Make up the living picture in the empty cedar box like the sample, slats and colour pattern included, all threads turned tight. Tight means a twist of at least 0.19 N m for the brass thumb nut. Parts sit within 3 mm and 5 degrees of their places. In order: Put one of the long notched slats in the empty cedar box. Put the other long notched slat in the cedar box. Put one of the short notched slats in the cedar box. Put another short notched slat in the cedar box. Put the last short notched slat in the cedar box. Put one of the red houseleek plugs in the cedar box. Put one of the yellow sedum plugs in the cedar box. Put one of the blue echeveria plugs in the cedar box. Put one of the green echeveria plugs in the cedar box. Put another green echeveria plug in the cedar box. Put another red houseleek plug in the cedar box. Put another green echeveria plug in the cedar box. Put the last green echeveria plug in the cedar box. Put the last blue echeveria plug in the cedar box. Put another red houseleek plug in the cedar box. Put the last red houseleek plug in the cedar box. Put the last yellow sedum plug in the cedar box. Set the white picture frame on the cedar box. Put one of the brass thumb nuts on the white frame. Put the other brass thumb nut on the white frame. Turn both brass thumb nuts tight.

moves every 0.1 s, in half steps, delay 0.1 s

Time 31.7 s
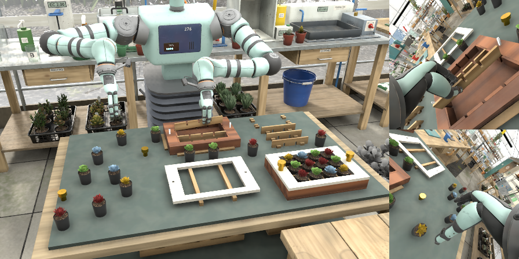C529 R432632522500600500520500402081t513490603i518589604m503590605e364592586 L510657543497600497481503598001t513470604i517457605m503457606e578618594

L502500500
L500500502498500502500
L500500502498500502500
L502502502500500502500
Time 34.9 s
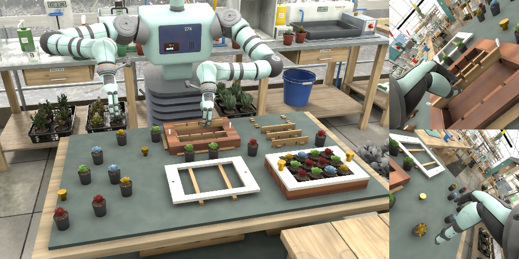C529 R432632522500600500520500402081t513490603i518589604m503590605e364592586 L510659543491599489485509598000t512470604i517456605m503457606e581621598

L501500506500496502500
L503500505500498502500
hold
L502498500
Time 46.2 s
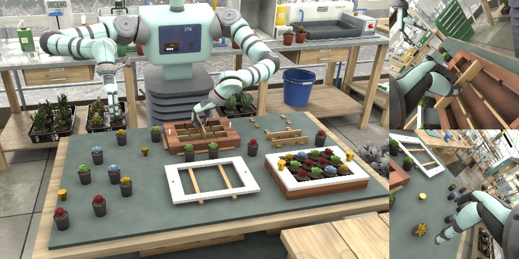C529 R432632522500600500520500402081t513490603i518589604m503590605e364592586 L506658537496600506599503511000t513469605i518455605m503456606e575617592

L500500502
L500500502500498500500
hold
L505500503500500500500
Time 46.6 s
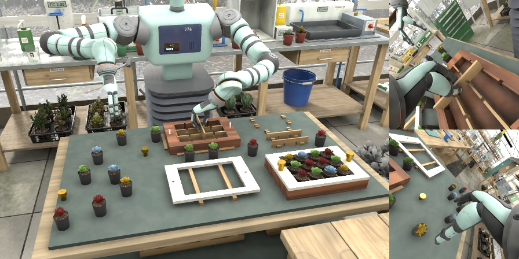C529 R432632522500600500520500402081t513490603i518589604m503590605e364592586 L505658537496600507599503511000t513469605i518455605m503456605e575617592

L506500501498500500500
L502500498494500499500i499505498m501506496
L498500500494500499500
L500500502
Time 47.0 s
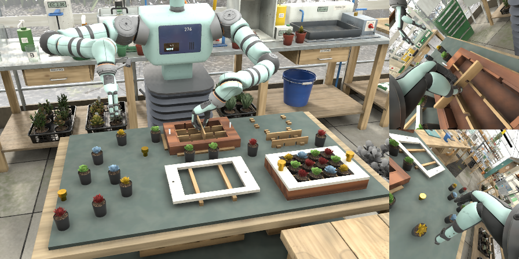C529 R432632522500600500520500402081t513490603i518589604m503590605e364592586 L506659537496600505599503511000t513469605i518455605m504456605e575618592

L502500502498500500500
L504500503
L503500505498500500500
hold
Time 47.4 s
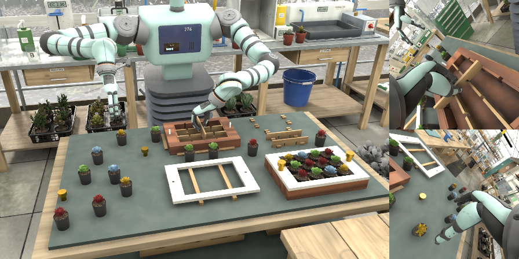C529 R432632522500600500520500402081t513490603i518589604m503590605e364592586 L506660537497600504599503510000t513469605i517455605m504456605e575618592

L501498504
hold
hold
L502502502502500500500
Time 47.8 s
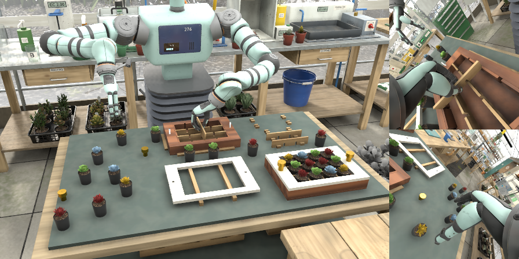C529 R432632522500600500520500402081t513490603i518589604m503590605e364592586 L505660537497600503599503510000t513469605i517455605m504456605e575618593

L502506502
L502508502502500500500
L502506500
L502504500
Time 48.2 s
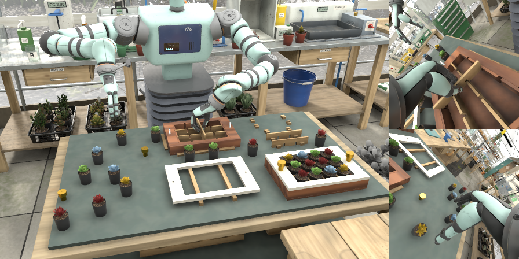C529 R432632522500600500520500402081t513490603i518589604m503590605e364592586 L505662537497600505599503510000t513469605i517455605m504456605e575619593

L502504502
L503502505
L503502505
L504506503
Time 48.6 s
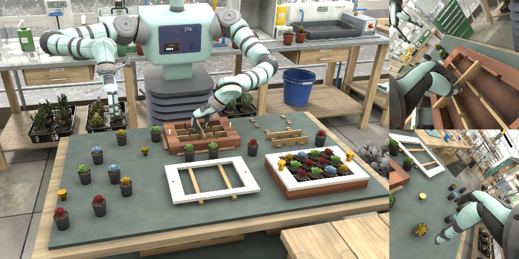C529 R432632522500600500520500402081t513490603i518589604m503590605e364592586 L505663537497600505599503510000t513468605i517455605m504456605e574620593

L504510503
L502510502t499490496
L502510502
hold
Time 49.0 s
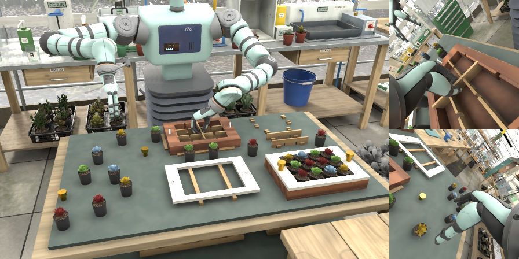C529 R432632522500600500520500402081t513490603i518589604m503590605e364592586 L505665537497600505599503510000t513468604i517455605m504456605e574621593

L502500502
hold
hold
hold
L502498502t500495499i500503499m500503499
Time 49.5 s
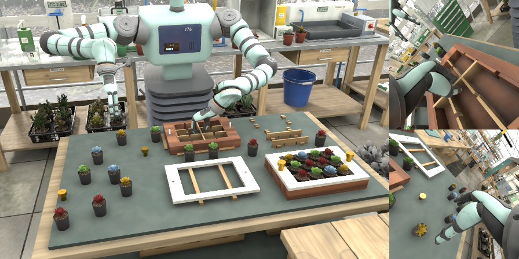C529 R432632522500600500520500402081t513490603i518589604m503590605e364592586 L505666537497600505599503510000t513468604i517455605m504456605e573621593

L502500502t501500500i500501500m500501500
Lt500501500i500499500m500499500
Lt500501500i500498500m500498500
Lt500502500i500497500m500498500
L502496502t500503500i500497500m500497500
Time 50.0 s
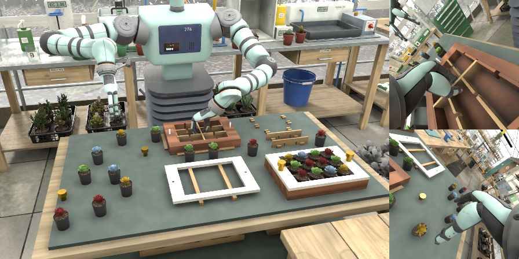C529 R432632522500600500520500402081t513490603i518589604m503590605e364592586 L505666537497600505599503510004t513470605i517453605m504454605e573622593

L502494502t500508500i500492500m500490500
L502490502t500511500i500488500m500486500
L501476504
L501458504
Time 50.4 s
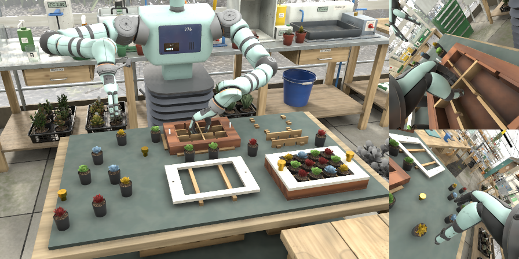C529 R432632522500600500520500402081t513490603i518589604m503590605e364592586 L505665537497600505599503511023t513479605i517443605m504443605e574621593

L504434503500498500500m499498500
L514420501500492500500
L545434501500474500500
L579458502498454500500
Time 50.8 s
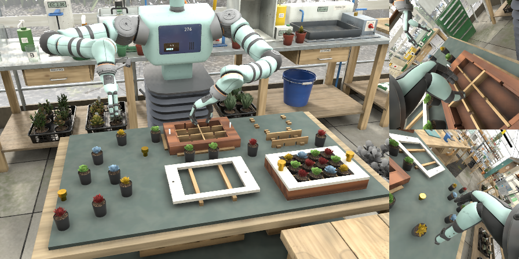C529 R432632522500600500520500402081t513490603i518589604m503590605e364592586 L508651537497600504599503516030t513482605i517439605m503439605e577614592

L597478503498444500500
L602492502500442500500
L600498502500440498500
L598498501498440498500
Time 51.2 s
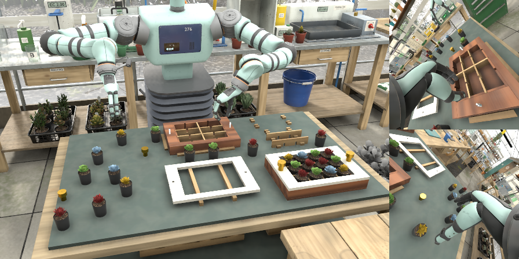C529 R432632522500600500520500402081t513490603i518589604m503590605e364592586 L526648537496600502586503551030t513482605i517439605m503439605e594610603

L598496501498440498500
L600498502500440498500
L600498502500440498500
L598498499501440496500
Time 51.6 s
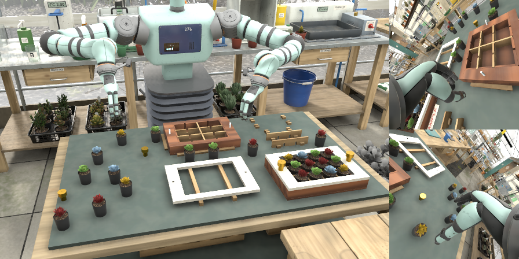C529 R432632522500600500520500402081t513490603i518589604m503590605e364592586 L548648537497600500554502584030t513482605i517439605m503439605e605605616

L598498499501440496500
L598498501500440498500
L598500501500440498500
L592508500501444496500
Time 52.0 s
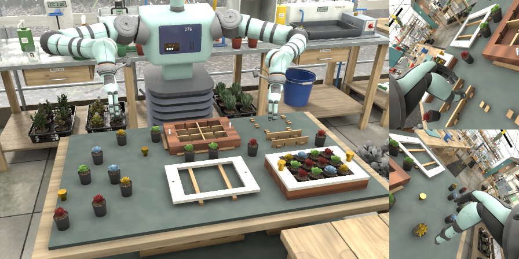C529 R432632522500600500520500402081t513490603i518589604m503590605e364592586 L573648537498600500506501600030t513482605i517439605m503439605e610601625

L563534500500460498500
L535558501500478498500
L512552500500490498500
L502534502
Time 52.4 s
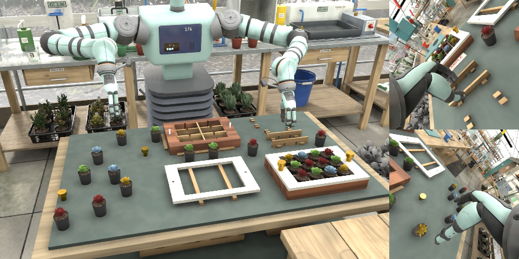C529 R432632522500600500520500402081t513490603i518589604m503590605e364592586 L585655537500600500481500598030t513482605i517439605m503439605e611603628

L497514504
hold
hold
hold
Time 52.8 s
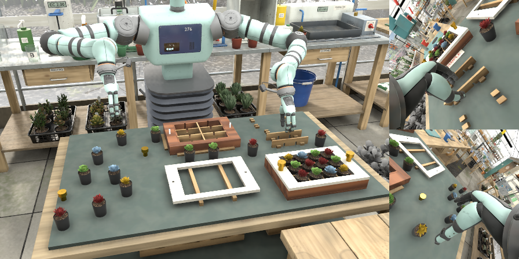C529 R432632522500600500520500402081t513490603i518589604m503590605e364592586 L585660537500600500479500598030t513482605i517439605m503439605e611605627

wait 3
L498496502
hold
hold
L500498500
hold
